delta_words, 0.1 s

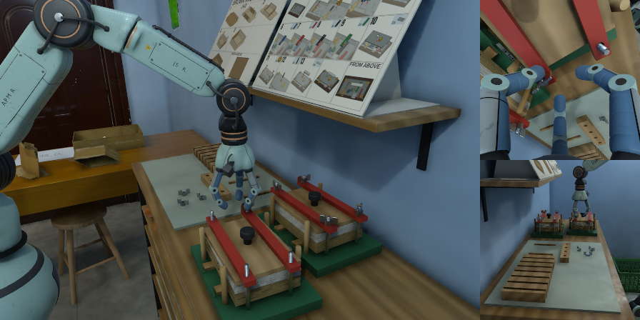R -22 378 737, -1 100 0, -78 0 62, 46, tips 0 -31 147, 27 15 146, -26 15 146. Base. Camera 513, -1 35 94, 100 4 0

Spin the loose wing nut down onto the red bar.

R left 16 away 11 cw 3 close 1t500499500i500500500m500500500 B500500500
